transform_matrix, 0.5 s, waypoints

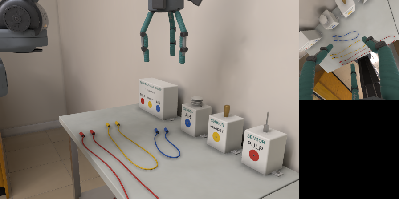R 586 -134 309, 10 6 -99, 16 -99 -4, 109. Base. Camera 133 -790 403, 49 83 -27, 86 -51 1
matrix: 0.983 0.156 0.097 0.586 0.151 -0.987 0.060 -0.134 0.105 -0.044 -0.994 0.309; gripper: 0.109
base: 0.000 0.000 0.000

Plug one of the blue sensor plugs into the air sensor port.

matrix: 0.899 0.393 0.194 0.619 0.327 -0.896 0.299 -0.107 0.292 -0.205 -0.934 0.211; gripper: 0.041
